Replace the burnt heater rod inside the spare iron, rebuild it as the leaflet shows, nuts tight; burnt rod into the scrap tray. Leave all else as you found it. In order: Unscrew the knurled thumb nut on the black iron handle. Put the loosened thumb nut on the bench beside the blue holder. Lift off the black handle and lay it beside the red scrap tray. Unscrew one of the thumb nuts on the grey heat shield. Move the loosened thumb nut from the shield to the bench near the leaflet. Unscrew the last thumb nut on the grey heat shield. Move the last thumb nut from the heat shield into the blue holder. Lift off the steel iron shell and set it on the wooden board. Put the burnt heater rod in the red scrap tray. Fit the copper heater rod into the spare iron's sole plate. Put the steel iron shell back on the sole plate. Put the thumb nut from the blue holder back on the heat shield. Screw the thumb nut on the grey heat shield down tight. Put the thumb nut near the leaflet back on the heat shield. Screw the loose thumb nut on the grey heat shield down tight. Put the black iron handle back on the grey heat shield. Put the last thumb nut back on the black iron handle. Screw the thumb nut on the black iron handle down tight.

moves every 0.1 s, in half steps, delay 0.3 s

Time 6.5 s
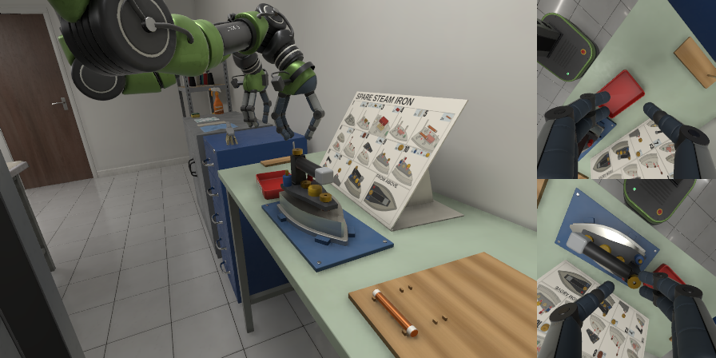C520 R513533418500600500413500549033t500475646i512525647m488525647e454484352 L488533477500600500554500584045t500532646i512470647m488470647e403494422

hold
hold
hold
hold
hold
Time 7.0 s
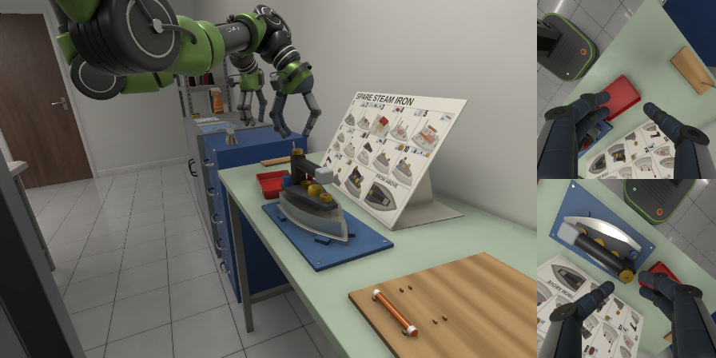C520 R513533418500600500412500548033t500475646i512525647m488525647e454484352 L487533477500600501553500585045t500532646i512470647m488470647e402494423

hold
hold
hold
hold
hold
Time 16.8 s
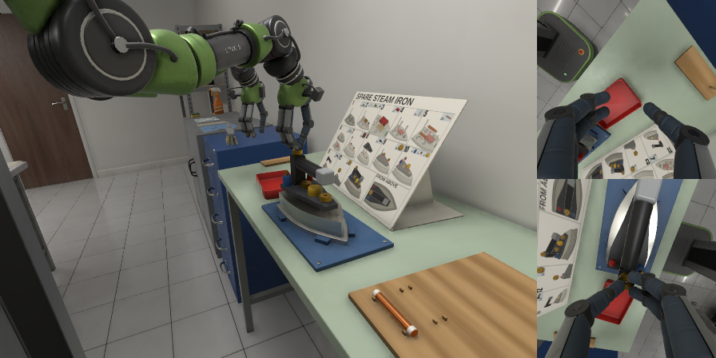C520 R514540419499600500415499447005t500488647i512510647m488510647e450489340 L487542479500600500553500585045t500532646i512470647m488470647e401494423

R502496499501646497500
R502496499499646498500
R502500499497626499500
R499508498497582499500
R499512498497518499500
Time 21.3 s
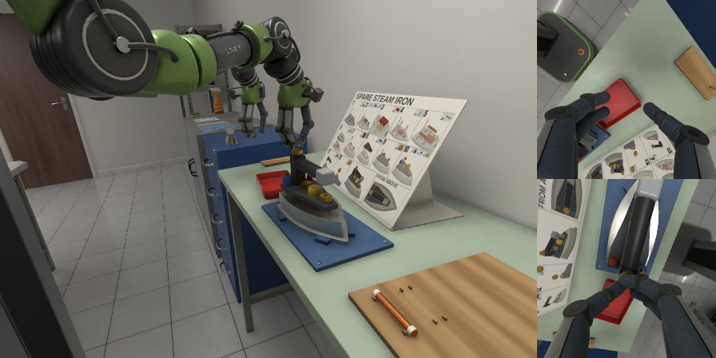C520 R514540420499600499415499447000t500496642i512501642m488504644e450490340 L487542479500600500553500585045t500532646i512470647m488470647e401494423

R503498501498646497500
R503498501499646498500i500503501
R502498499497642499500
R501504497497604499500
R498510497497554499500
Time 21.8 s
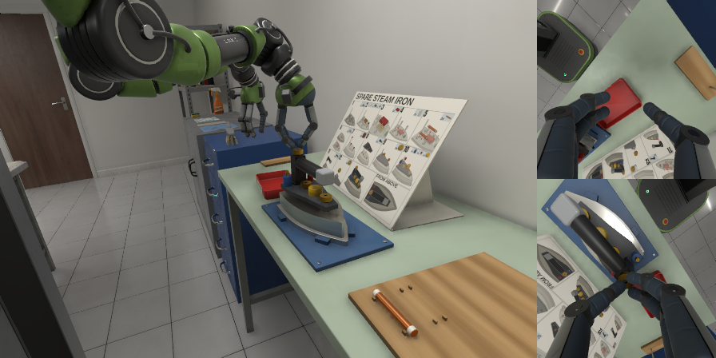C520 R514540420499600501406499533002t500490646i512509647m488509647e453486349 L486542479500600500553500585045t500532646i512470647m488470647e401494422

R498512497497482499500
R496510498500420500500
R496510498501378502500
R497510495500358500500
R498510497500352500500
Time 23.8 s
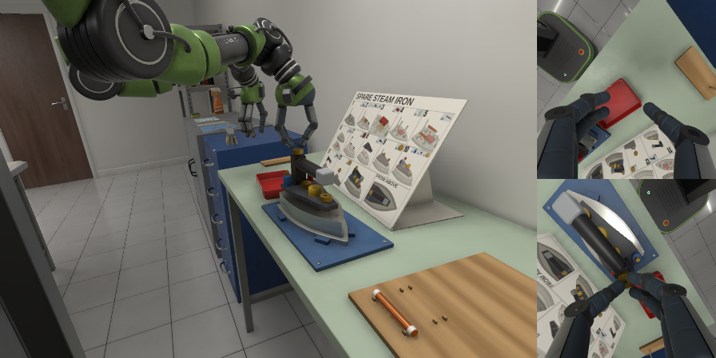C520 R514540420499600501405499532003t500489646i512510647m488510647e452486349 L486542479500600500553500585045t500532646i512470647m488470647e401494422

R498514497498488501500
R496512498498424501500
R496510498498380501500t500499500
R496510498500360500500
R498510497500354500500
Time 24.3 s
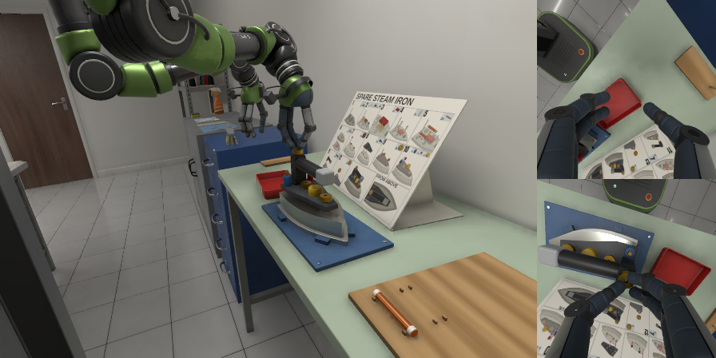C520 R514540420501600500431500572003t500490645i512510647m488510647e458480358 L486542479500600500553500585045t500532646i512470647m488470647e401494422

R498510497500352500500t500499501
R500510496500354500500
R500510496502356499500
R500502496503390498500
R500494496503434498500t500498502
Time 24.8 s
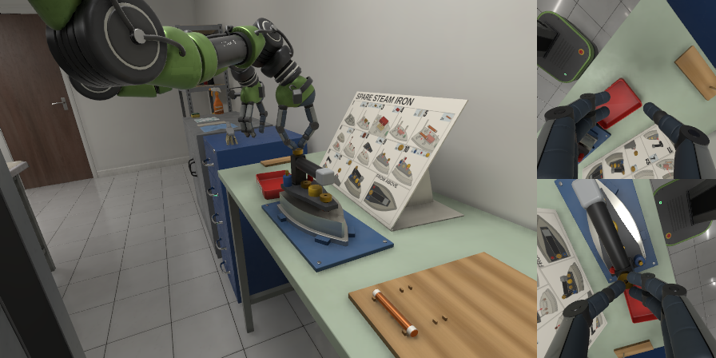C520 R514540420499600499401499484003t500490645i512510646m488510647e451487346 L486542479500600500553500585045t500532646i512470647m488470647e402494423

R501492497
hold
hold
Rt500500499
Rt500501499
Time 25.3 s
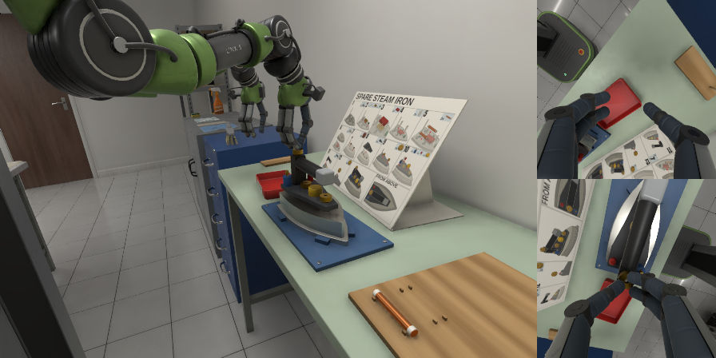C520 R514540420500600500427500432004t500489646i512510647m488510647e450490338 L487542479500600500553500585045t500532646i512470647m488470647e402494423

hold
R499498498500512500500
R499498498500554500500
R499498498500598500500
R497498499500628500500
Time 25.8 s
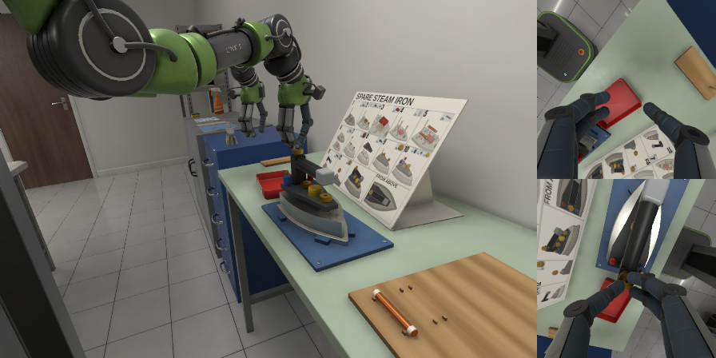C520 R514540420500600500427500432004t500489646i512510647m488510647e450490338 L486542479500600500553500585045t500532646i512470647m488470647e401494422

R499498498499642498500
R500496500499646498500
R500496500498646497500
R500496500498646497500
R502500499498632497500
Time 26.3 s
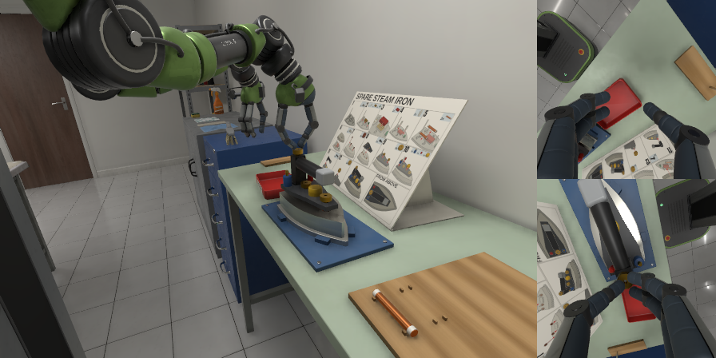C520 R513540419498600500400498499004t500489646i512510647m488510647e451488344 L486542479500600500553500585045t500532646i512470647m488470647e401494423

R501508497497590499500
R500514496498534501500
R498512497498462501500
R495510496500406500500
R495510496500370500500
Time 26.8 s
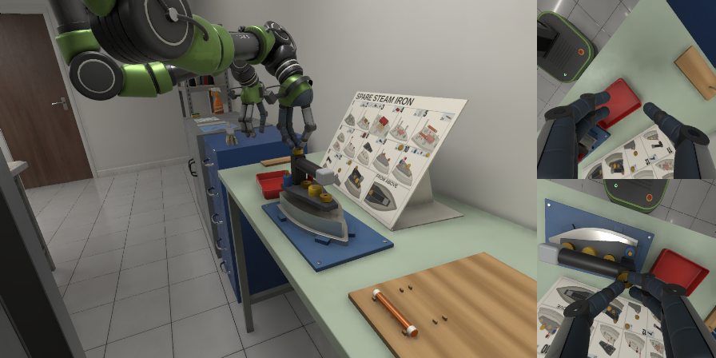C520 R514540420501600500435500576003t500490645i512510647m488510647e458480358 L487542479500600500553500585045t500532646i512470647m488470647e401494422

R497510495500356500500
R497510495498352501500
R498510497500352500500t500499501
R498510497500354500500
R498508497502366499500
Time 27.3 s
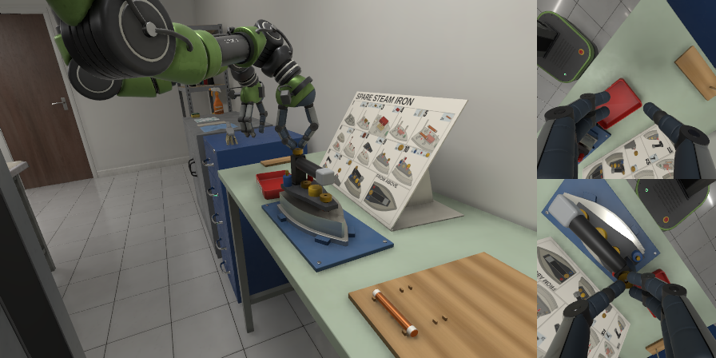C520 R514540420500600500401500517003t500490645i512510646m488510647e453485350 L486542479500600500553500585045t500532646i512470647m488470647e401494422

R500500496503406498500
R500494496503460498500
R500492496502532499500
R499492498500588500500t500498501m500499499
R499494498500624500500
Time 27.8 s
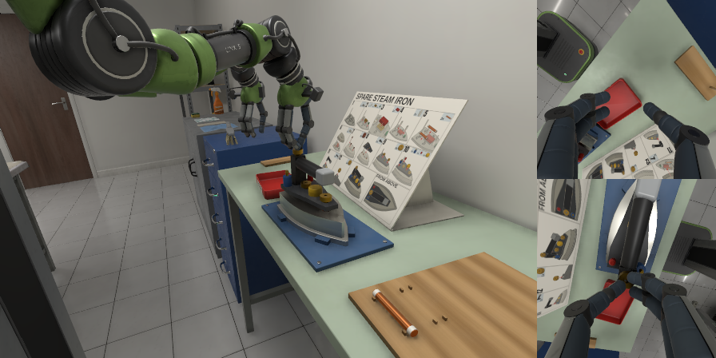C520 R514540420500600500424499435003t500490645i512510646m488510647e450490339 L486542479500600500553500585045t500532646i512470647m488470647e402494423

R500496500501640497500t500500499
R501496502500646496500t500501499
R501496502498646497500
R500496500499646498500
R501498497499636498500
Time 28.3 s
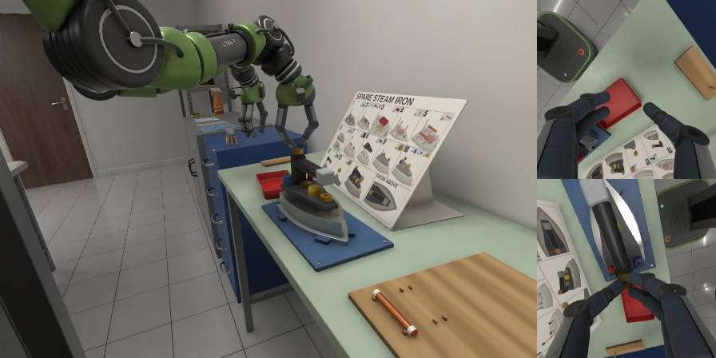C520 R514540419499600500400499496004t500489646i512510647m488509646e451488344 L486542479500600500553500585045t500532646i512470647m488470647e401494423

R501506497497596499500
R500512496497540499500
R498512497498468501500
R496510498500410500500
R497510495501372502500t500500501
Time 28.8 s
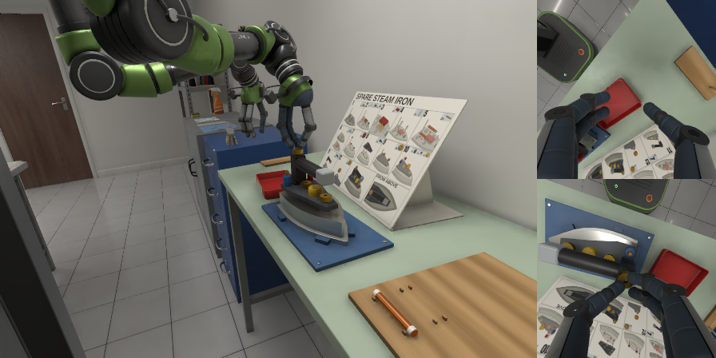C520 R514540420500600500435500576003t500489645i512510646m488509646e458480358 L487542479500600500553500585045t500532646i512470647m488470647e401494422

R497510495500356500500
R497510495500352500500
R498510497499352498500t500499501
R498510497500354500500
R498508497502364499500
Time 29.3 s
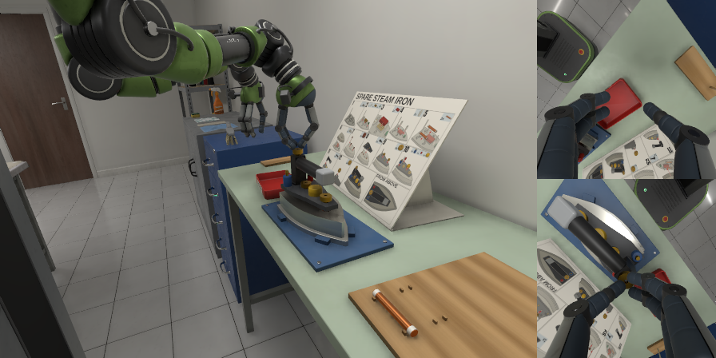C520 R514540420499600500402499519002t500490645i512510646m488509646e453485351 L486542479500600500553500585045t500532646i512470647m488470647e401494422

R500500496503402498500t500498502
R500494496503454498500t500497502
R498492497502524499500
R499494498500584500500
R497494499500622500500
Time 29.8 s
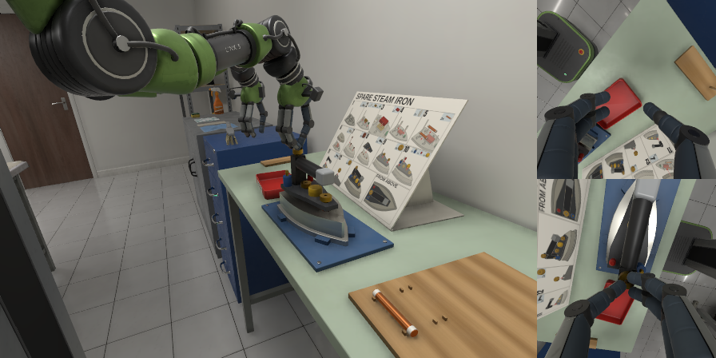C520 R514540420500600499424499435002t500491645i512510647m488509646e450490339 L486542479500600500553500585045t500532646i512470647m488470647e402494423

R500496500501640497500t500500499
R501496502501644497500t500501499
R501496502500646496500
R502496499499646498500
R502498499499638498500
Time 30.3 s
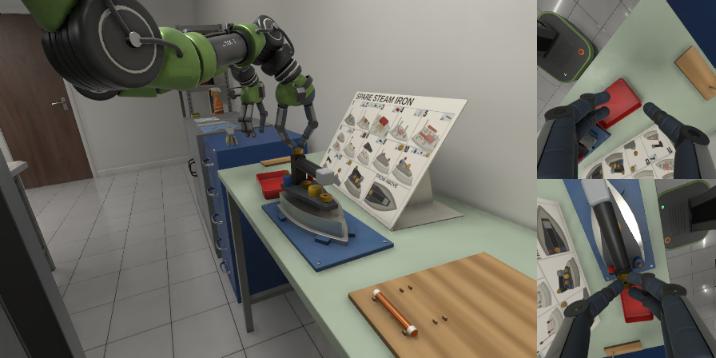C520 R513540419499600500400499495004t500488646i512510647m488509646e450488344 L486542479500600500553500585045t500532646i512470647m488470647e401494423

R501504497497600499500
R498512497497548499500
R498512497498474501500
R496512498501414502500
R495510496501374502500
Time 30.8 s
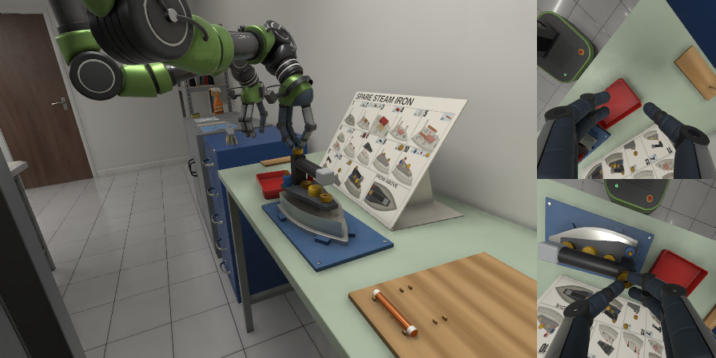C520 R514540420500600500435500576003t500489646i512510647m488509646e458480358 L487542479500600500553500585045t500532646i512470647m488470647e401494422

R495510496500358500500
R498510497500354500500
R498510497500352500500
R498510497502354499500
R498510497502360499500
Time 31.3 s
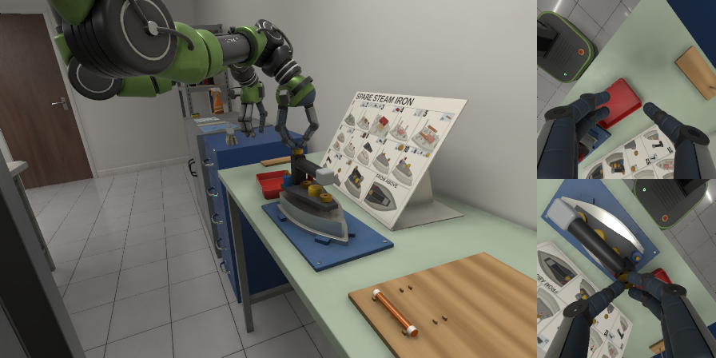C520 R514540420499600500402500521003t500490645i512510646m488509646e453485351 L486542479500600500553500585045t500532646i512470647m488470647e401494422

R498502497503398498500t500499501
R499494498503442498500
R499492498
Rt500499501
hold
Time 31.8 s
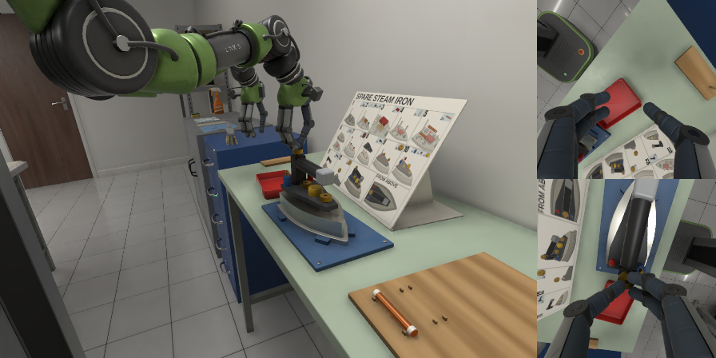C520 R514540420500600499423499436002t500490645i512510646m488509646e450490339 L486542479500600500553500585045t500532646i512470647m488470647e402494423

hold
hold
hold
R501498497500544500500
R499498498500592500500
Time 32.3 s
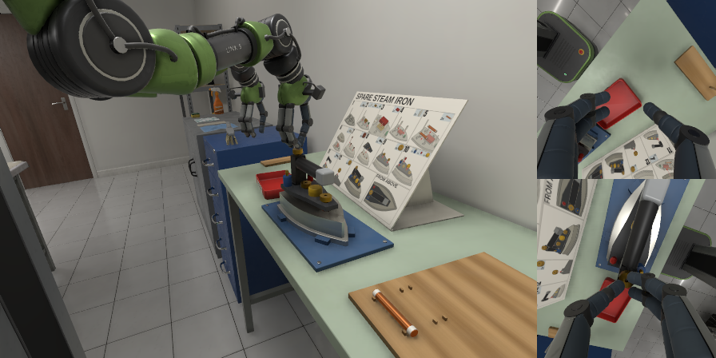C520 R514539420500600500427500432004t500489646i512510647m488509646e449490338 L486542479500600500553500585045t500532646i512470647m488470647e401494422

R499498498500628500500
R498498501499642498500
R500496500499646498500
R500496500498646497500
R502498499498646497500
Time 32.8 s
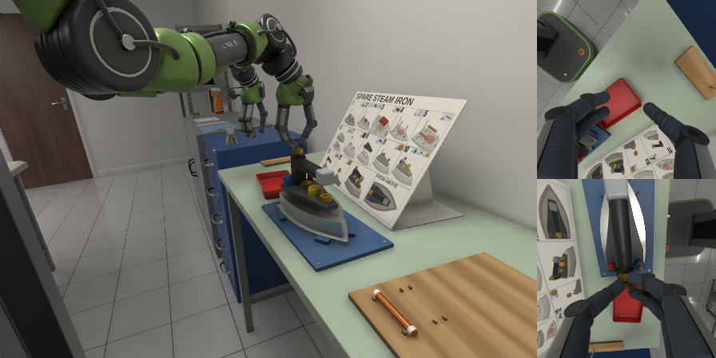C520 R513540419499600500403499474004t500489646i512510647m488509646e450489341 L486542479500600500553500585045t500532646i512470647m488470647e401494423

R501498497497638499500
R501506497497600499500
R500512496497548499500
R498514497498474501500
R496512498500414500500
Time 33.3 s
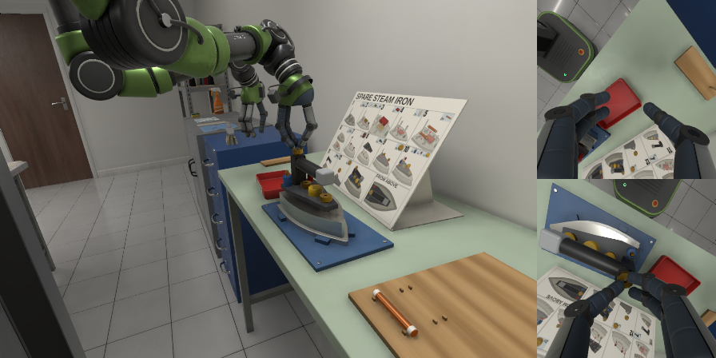C520 R514540420500600501427499568004t500489646i512510647m488509646e456482355 L486542479500600500553500585045t500532646i512470647m488470647e401494422

R496512498501374502500t500499500
R496512498500358500500
R498510497500354500500
R497510495500352500500
R498510497500354500500
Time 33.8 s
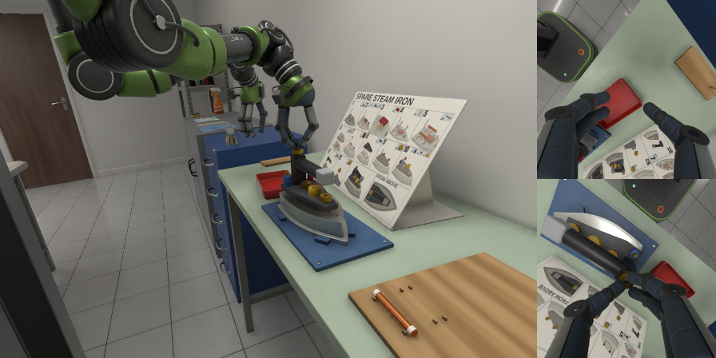C520 R514540420500600500409500541003t500490645i512509646m488509646e455483354 L486542479500600500553500585045t500532646i512470647m488470647e401494422

R498510497502360499500t500499501
R500502496503398498500
R500494496503446498500
R500492496502518499500t500499502
R499492498500578500500
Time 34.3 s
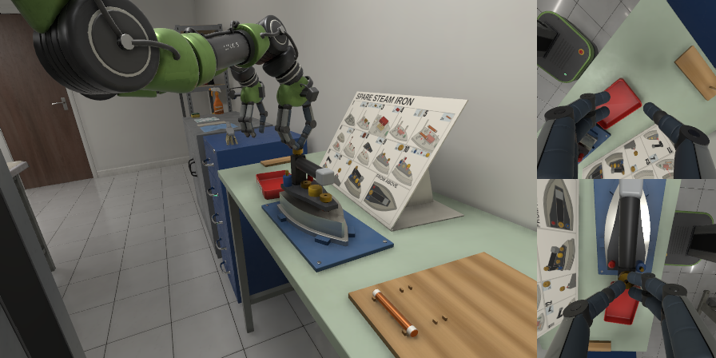C520 R514540420499600499417499444003t500490645i512510646m488509646e450489341 L486542479500600500553500585045t500532646i512470647m488470647e402494423

R497494499499620498500
R498496501501638497500t500500499
R500496500501644497500
R503496501501646497500
R502496499499646498500
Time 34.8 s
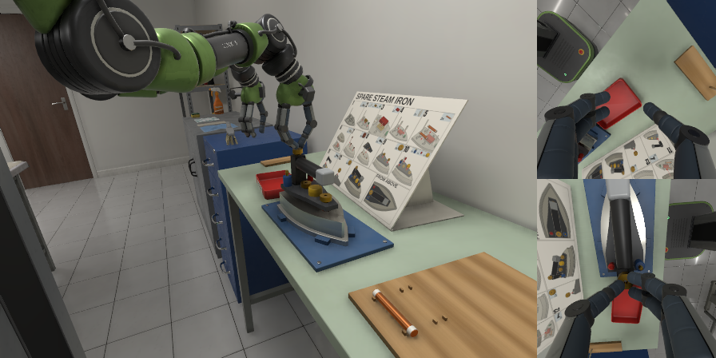C520 R513540419498600499404498472004t500489647i512510647m488509646e450489341 L486542479500600500553500585045t500532646i512470647m488470647e401494423

R502498499497642499500
R499504498497604499500
R499512498497554499500
R498512497497482499500
R498510497500420500500
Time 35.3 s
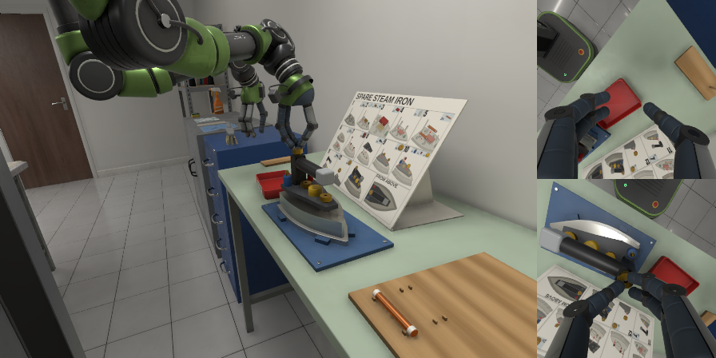C520 R514540420500600501426499567004t500489645i512510647m488509646e456482355 L486542479500600500553500585045t500532646i512470647m488470647e401494423

R497510495500378500500
R497510495500358500500t500500501
R498510497500352500500
R498510497500352500500
R498510497500354500500
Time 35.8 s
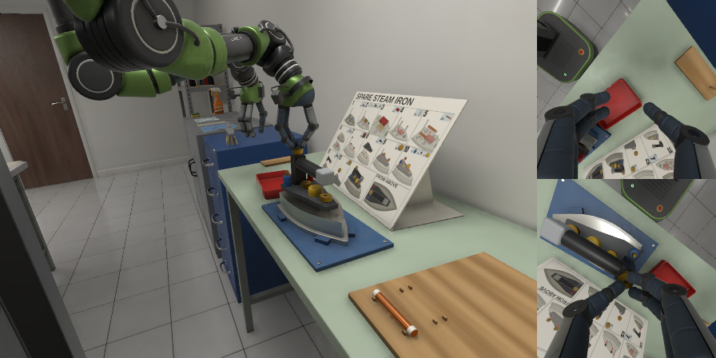C520 R514540420500600500406500533003t500489645i512510646m488509646e454485351 L486542479500600500553500585045t500532646i512470647m488470647e401494422

R498510497502360499500
R498502497503394498500
R500494496503440498500
R500492496502510499500t500498502
R499492498500572500500
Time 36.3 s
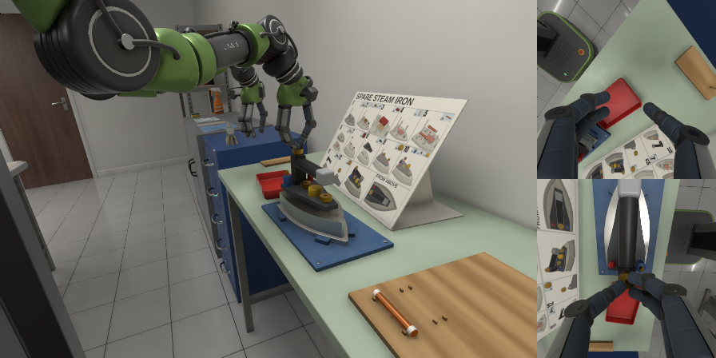C520 R514540420499600499416499446002t500491645i512510646m488509646e450489341 L486542479500600500553500585045t500532646i512470647m488470647e402494423

R497494499500616500500t500498501
R498496501501638497500t500500499
R500496500501644497500
R503496501500646496500t500501499
R502496499499646498500
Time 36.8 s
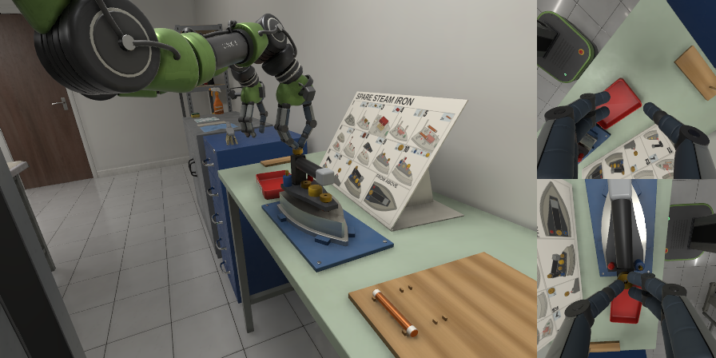C520 R513540419498600499405498470004t500488647i512510647m488509646e450489341 L486542479500600500553500585045t500532646i512470647m488470647e401494423

R502498499499644498500
R501504497497610499500
R499512498497560499500
R498512497498488501500
R496512498500424500500
